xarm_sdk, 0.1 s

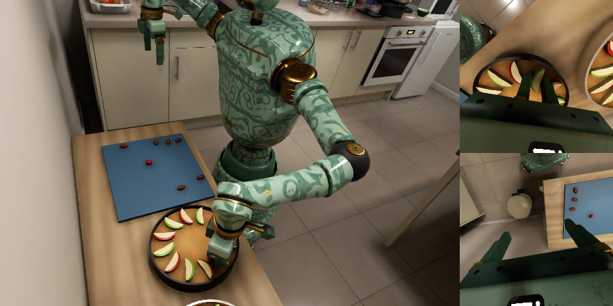R 407 -163 271, 0 0 -100, 0 100 0, 110. L 483 513 58, -1 0 -100, 79 62 -1, 20. Base. Camera 730 792 704, -46 -60 -65, -85 50 14
right.set_servo_cartesian([406.6, -163.4, 271.2, -180.0, -0.1, -180.0])
right.set_gripper_position(850)
left.set_servo_cartesian([482.8, 513.1, 58.4, -179.7, -0.4, 128.2])
left.set_gripper_position(155)
base.move(0.0, 0.0, 0.0)

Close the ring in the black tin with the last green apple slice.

right.set_servo_cartesian([406.7, -163.7, 271.2, -180.0, -0.1, -180.0])
left.set_servo_cartesian([482.6, 513.4, 53.0, -179.8, -0.4, 128.2])
left.set_gripper_position(139)
